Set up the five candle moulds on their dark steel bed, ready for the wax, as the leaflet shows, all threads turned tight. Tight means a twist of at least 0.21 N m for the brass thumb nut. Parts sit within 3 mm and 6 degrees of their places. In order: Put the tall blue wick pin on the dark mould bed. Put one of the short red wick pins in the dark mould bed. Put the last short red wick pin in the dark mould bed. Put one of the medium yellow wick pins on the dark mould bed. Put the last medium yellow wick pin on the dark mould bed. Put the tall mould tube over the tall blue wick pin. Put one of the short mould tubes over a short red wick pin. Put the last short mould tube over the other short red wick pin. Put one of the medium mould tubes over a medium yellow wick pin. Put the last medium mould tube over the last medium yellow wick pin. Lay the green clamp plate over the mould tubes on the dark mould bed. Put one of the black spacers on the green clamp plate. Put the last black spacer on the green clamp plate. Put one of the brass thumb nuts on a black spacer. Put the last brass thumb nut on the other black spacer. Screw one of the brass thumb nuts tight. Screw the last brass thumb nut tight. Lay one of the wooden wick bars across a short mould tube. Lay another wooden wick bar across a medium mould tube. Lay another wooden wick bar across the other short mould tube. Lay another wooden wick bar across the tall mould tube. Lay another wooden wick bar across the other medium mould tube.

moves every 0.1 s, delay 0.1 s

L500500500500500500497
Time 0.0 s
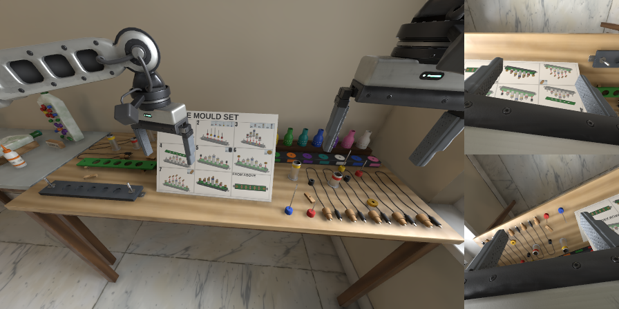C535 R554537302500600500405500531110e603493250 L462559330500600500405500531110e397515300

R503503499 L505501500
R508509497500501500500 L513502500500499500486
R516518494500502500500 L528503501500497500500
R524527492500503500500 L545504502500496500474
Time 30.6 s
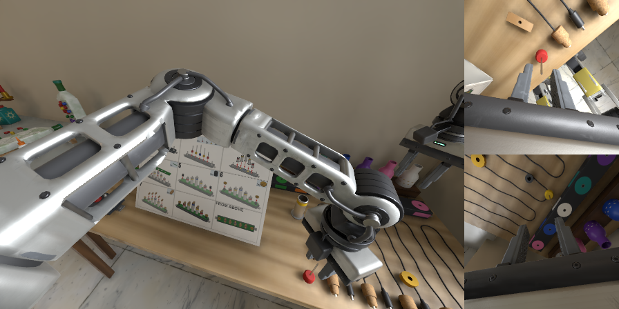C535 R615574325500600500453500588040e613516253 L545600286500600500526500403027e482521313

L500509500
L500504500
hold
hold
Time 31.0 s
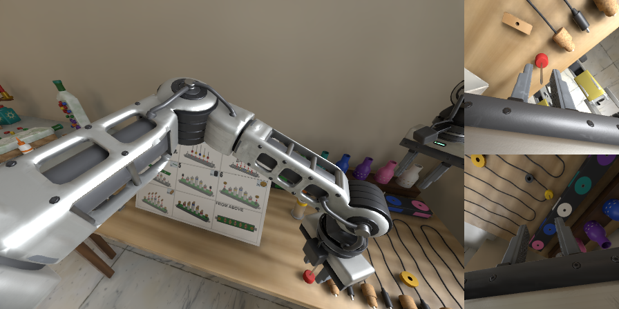C535 R615574325500600500453500588040e613517253 L545604286500600500526500403027e483524313

L500500500500500500473
hold
hold
hold
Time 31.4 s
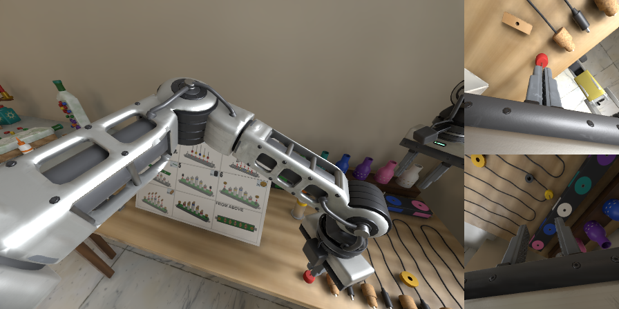C535 R615574325500600500453500588040e613517253 L545604286500600500526500403002e483524313

hold
hold
R496500503500506500500 L500493500
R492503506500512500500 L499483501
R490511508500514500500 L491472505
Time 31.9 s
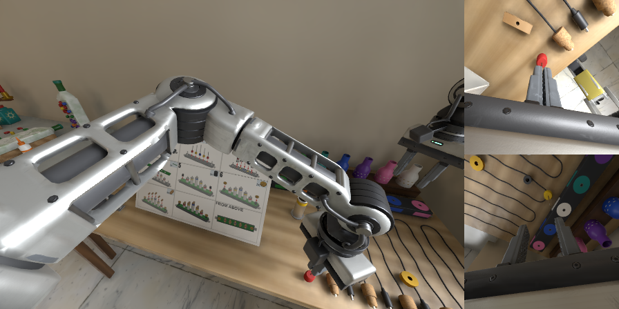C535 R614574326500600500459500591040e613516254 L545602286500600500526500403001e482523313

R491518507500514500500 L480465509
R495518504500509500500 L465469516
R498513501 L452477523500499500500e447482512
R499506501 L447482525e441485509
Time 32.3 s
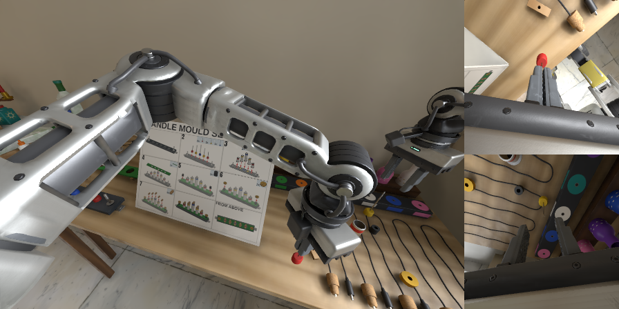C535 R611581328500600500474500597040e611519257 L533589292500600500526500404001e471515316

R500502500 L446483525499499500500e439489504
L446482525500498501500
L446482525
L447482525500499501500
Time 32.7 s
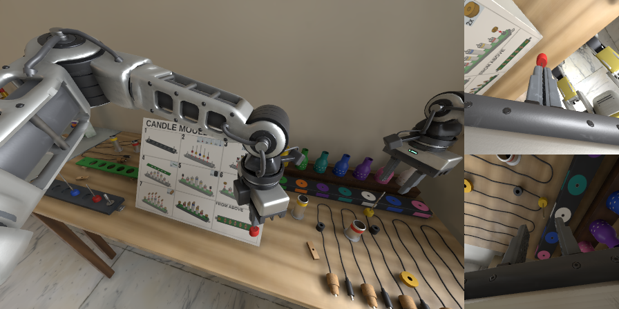C535 R611583328500600500474500597040e612520257 L509580303501600501529500404001e444510318

L447482525
L446482526500499500500
L446482526
L446482525500499501500e453506473
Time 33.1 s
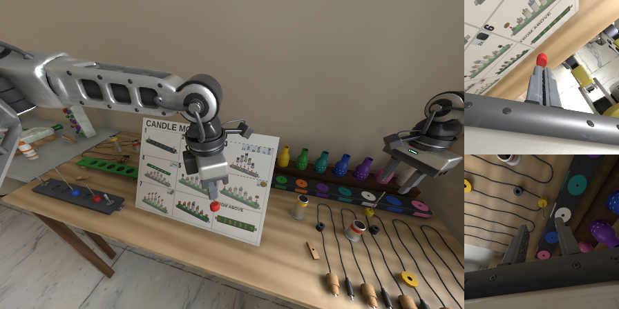C535 R611582328500600500474500596040e612520257 L486572314501600500530500405001e417511312

L447482526
L450483524500499501500
L456486521500498501500
L468490516
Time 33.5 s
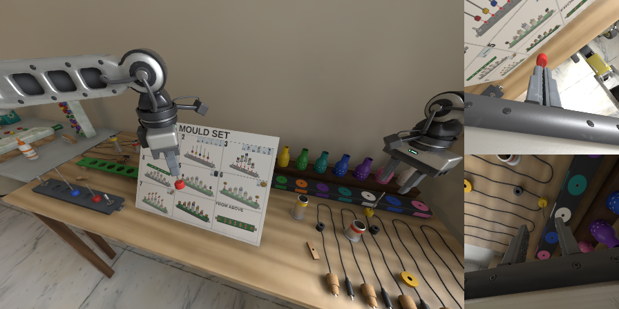C535 R611582328500600500474500596040e612520257 L464565325501600500532500405001e398516300

L480493511
L490496506
hold
hold
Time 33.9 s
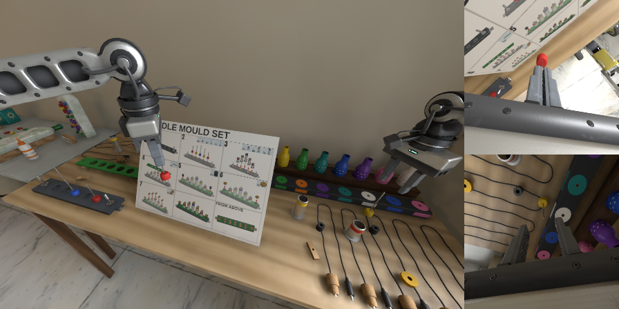C535 R611582328500600500474500596040e612520257 L456562329500600500532500405001e393518296

hold
R500506501500500500493
R500513502500500500487
R500521502
R500525502
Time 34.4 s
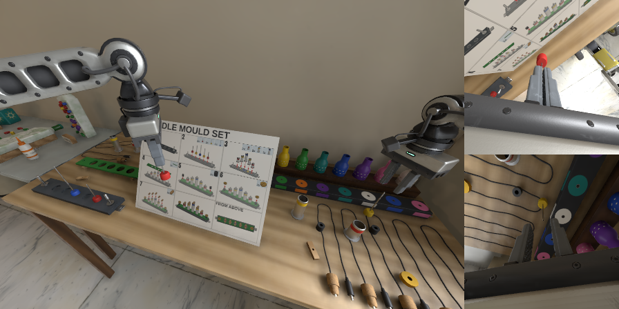C535 R611585329500600500474500596027e612521257 L456562329500600500532500405001e393518296

R500524501
R500520500
R500514500
R500509500
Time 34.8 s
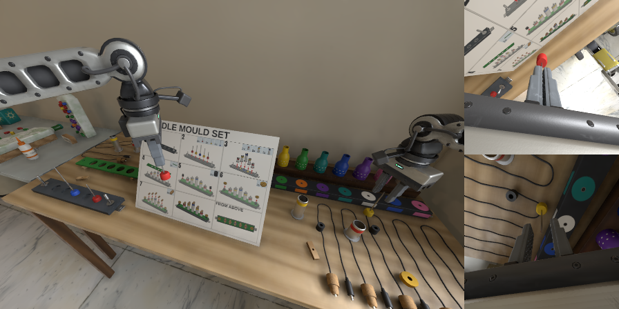C535 R611595329500600500474500596027e611526259 L456562329500600500532500405001e393518296

hold
R500502500
R500500500500500500473
R500500500
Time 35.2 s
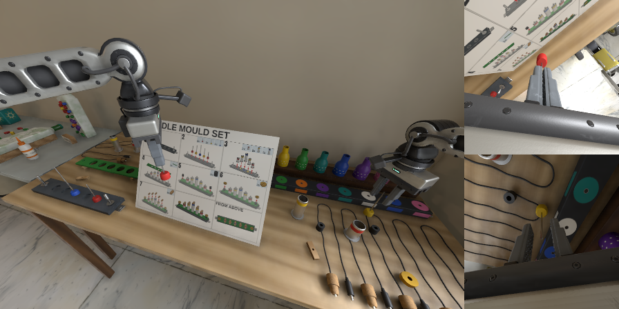C535 R611598329500600500474500596027e611527259 L456562329500600500532500405001e393518296

hold
hold
hold
hold
R500492500 L498500503
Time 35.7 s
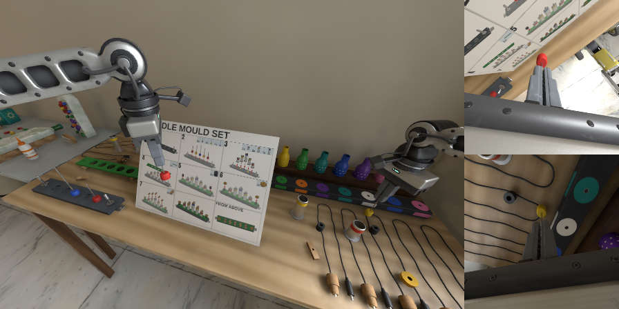C535 R611598329500600500474500597002e611527259 L456562329500600500532500405001e393518296

R498482500 L497500507
R487471497 L496500509
R474465493e501477492 L496500508
R458471489500499500500e499477494 L497500505
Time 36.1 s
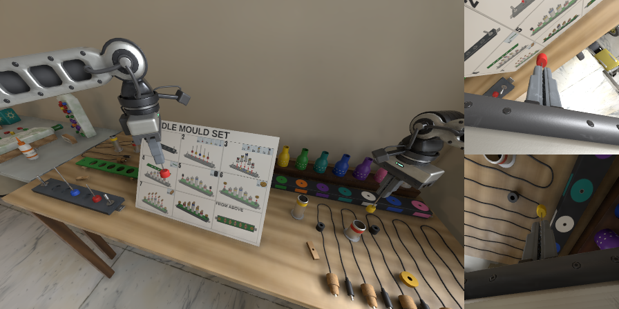C535 R608591329500600500474500596002e612523258 L455562331500600500532500405001e393518296

R446480486
R441484484499499500500
R439484484
R439484484500499501500
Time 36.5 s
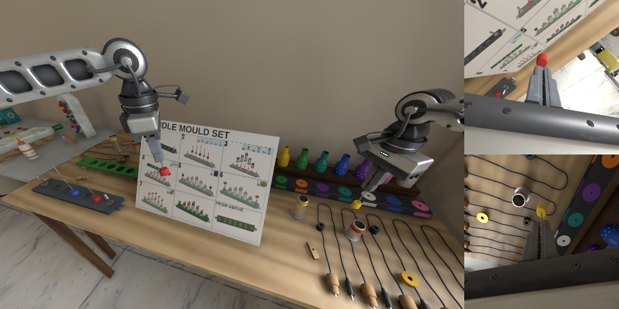C535 R586580323501600500473500596002e611514256 L454562332500600500532500405001e393518296

R440484484500499501500e485483510
R440484484
R440485485500499500500
R440485485
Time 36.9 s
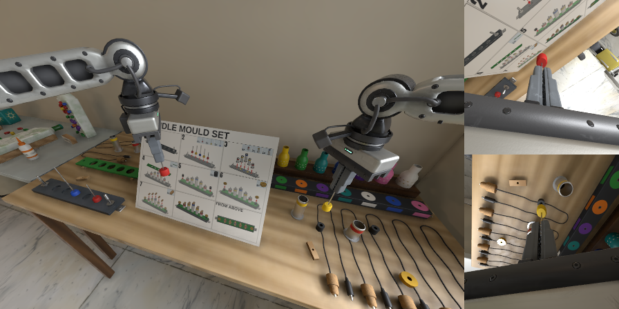C535 R559573316500600500471500596002e604508261 L455562333500600500532500405001e393518296

R440484484499499501500
R440484484e465483516
R440484485500499500500
R440484485 L500500500
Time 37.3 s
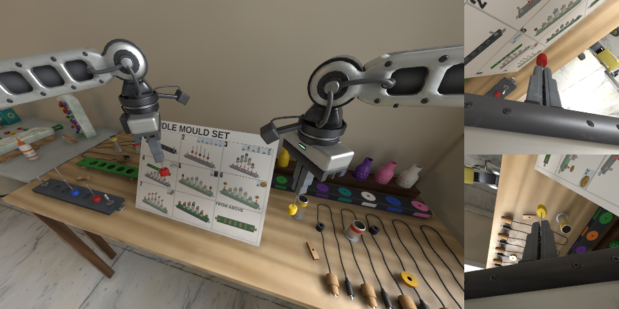C535 R533566310500600500470500595002e591501268 L454562332500600500532500405001e393518296

R441484485500499501500
R444485485500498501500
R450487487
R464491491e469492502
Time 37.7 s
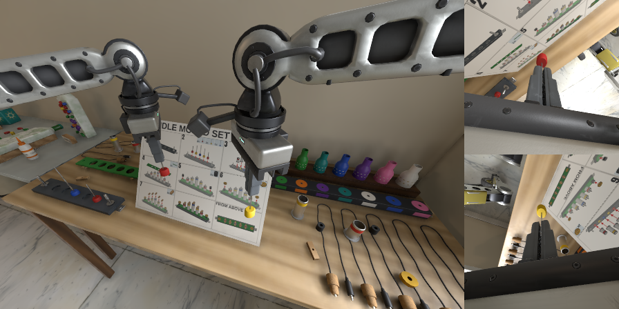C535 R506559303500600500468500595002e572495274 L455562332500600500532500405001e393518296

R478494494
R490497497
R497499499
hold
